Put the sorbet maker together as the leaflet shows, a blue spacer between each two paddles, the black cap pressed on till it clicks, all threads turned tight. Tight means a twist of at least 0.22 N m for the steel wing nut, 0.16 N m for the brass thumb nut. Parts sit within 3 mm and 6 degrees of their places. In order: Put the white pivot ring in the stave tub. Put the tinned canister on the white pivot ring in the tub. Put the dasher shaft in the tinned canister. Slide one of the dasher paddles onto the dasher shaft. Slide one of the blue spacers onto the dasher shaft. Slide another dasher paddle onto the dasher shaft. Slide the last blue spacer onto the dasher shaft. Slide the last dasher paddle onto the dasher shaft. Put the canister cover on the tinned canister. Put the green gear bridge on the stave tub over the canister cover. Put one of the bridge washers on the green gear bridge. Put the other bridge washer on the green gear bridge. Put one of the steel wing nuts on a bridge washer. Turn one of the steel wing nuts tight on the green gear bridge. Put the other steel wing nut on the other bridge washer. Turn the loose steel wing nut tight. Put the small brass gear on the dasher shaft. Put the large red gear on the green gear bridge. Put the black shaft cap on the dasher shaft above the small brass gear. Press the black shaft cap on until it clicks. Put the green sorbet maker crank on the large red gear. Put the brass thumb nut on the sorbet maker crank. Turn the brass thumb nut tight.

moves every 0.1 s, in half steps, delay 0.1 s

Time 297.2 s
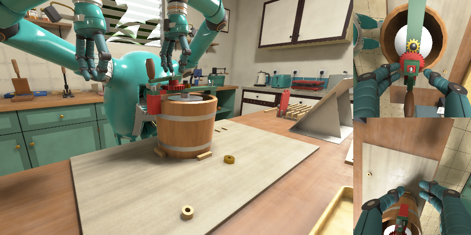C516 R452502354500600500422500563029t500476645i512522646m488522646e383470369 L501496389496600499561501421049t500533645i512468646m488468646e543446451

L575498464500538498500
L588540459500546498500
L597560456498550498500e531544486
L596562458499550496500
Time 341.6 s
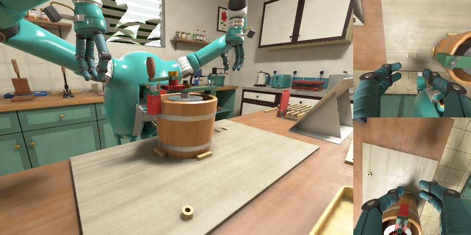C516 R452502354500600500422500563029t500476645i512522646m488522646e383470369 L562497435500600500422500437044t500531646i512470647m488470647e581458502

L571514551500422500500
L559524541502438500500
L541532529502456500500
L520522514500478498500
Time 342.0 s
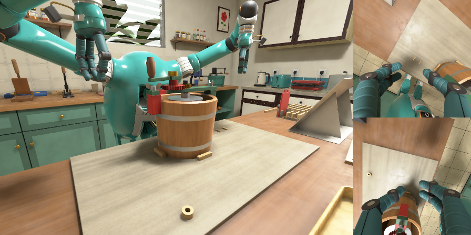C516 R452502354500600500422500563029t500476645i512522646m488522646e383470369 L576501445499600500463500407044t500531646i512470647m488470647e583463515

L505508505
L500500500
hold
hold
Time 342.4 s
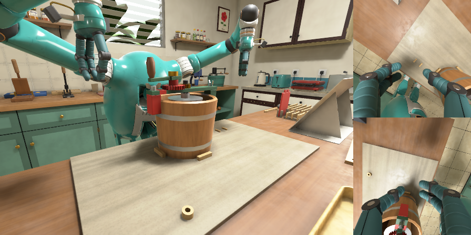C516 R452502354500600500422500563029t500476645i512522646m488522646e383470369 L577503446500600500469500405044t500531646i512470647m488470647e583464517

hold
hold
hold
hold
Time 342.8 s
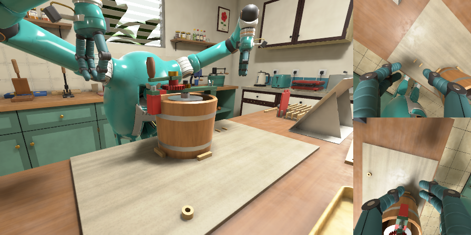C516 R452502354500600500422500563029t500476645i512522646m488522646e383470369 L577503446500600500468500405044t500531646i512470647m488470647e583464517

hold
hold
hold
hold
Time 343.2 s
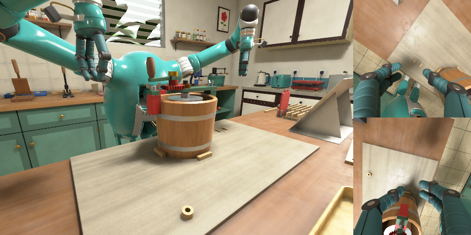C516 R452502354500600500422500563029t500476645i512522646m488522646e383470369 L577503446500600500468500405044t500531646i512470647m488470647e583464517

done
